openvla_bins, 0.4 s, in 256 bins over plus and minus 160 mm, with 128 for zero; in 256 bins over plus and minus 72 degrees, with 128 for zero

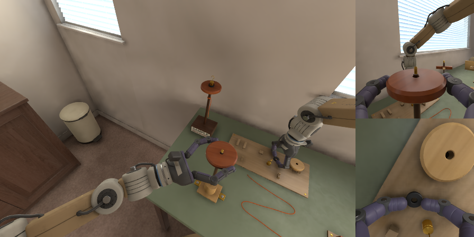R 434 184 722, 0 69 72, -1 72 -69, 18, tips 0 -19 129, 0 16 130. L 118 97 446, 95 -30 10, 29 69 -66, 76, tips 0 49 146, 0 -44 147. Base. Head -12 46. Camera 654, 0 -69 -72

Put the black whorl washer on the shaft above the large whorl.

118 106 99 128 129 129 7 128 128 128 128 128 128 128 129 129 128 128 128 123 128 128 128 128 128 128 128 128 128 128 128
